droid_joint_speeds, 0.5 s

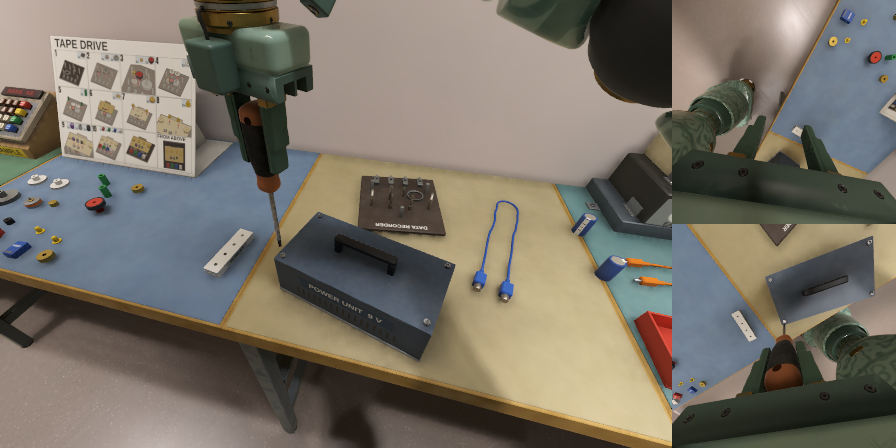R joints 131 -5 -88 64 -108 124 64, 487 80 1095, 0 1 -100, -58 -82 -1, 33. L joints 147 64 -99 101 -129 153 -113, 439 361 1124, 0 0 -100, 100 0 0, 50. Torso joints 217. Base. Head 0 43. Camera 204 0 1255, 73 0 -68, 0 -100 0

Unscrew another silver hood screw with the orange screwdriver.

[-0.16, 0.00, 0.18, 0.05, -0.31, 0.16, 1.90, 1.00, -0.01, 0.00, 0.01, 0.00, 0.00, -0.01, 0.01, 0.54, 0.003, 0.000, 0.000, 0.000, 0.00, 0.00]
